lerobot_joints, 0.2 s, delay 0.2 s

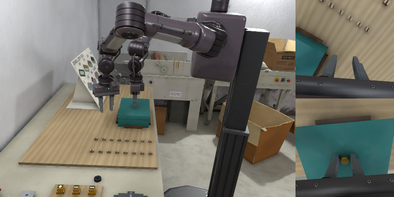R joints 95 5 -114 95 -66 3 -16, 401 32 94, -1 0 -100, 27 -96 0, 26. L joints 106 37 -126 99 -62 9 102, 487 199 123, -1 -1 -100, 75 66 -1, 36. Torso joints 835. Base. Camera 85 1108 592, 21 -90 -38, -97 -25 6
{"right_j1.pos": 94.8, "right_j2.pos": 4.6, "right_j3.pos": -113.7, "right_j4.pos": 95.4, "right_j5.pos": -66.2, "right_j6.pos": 2.8, "right_j7.pos": -15.5, "right_grip.pos": 23, "left_j1.pos": 106.5, "left_j2.pos": 37.2, "left_j3.pos": -125.9, "left_j4.pos": 99.4, "left_j5.pos": -62.5, "left_j6.pos": 9.0, "left_j7.pos": 101.7, "left_grip.pos": 32, "t1.pos": 835.1, "forward.pos": 0.0, "left.pos": 0.0, "turn_left.pos": 0.0}

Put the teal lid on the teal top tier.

{"right_j1.pos": 101.9, "right_j2.pos": 10.8, "right_j3.pos": -110.1, "right_j4.pos": 105.7, "right_j5.pos": -69.5, "right_j6.pos": 6.7, "right_j7.pos": -11.8, "right_grip.pos": 23, "left_j1.pos": 106.5, "left_j2.pos": 37.2, "left_j3.pos": -125.8, "left_j4.pos": 99.6, "left_j5.pos": -62.5, "left_j6.pos": 9.0, "left_j7.pos": 101.8, "left_grip.pos": 32, "t1.pos": 834.8, "forward.pos": -0.1, "left.pos": -0.2, "turn_left.pos": 0.0}
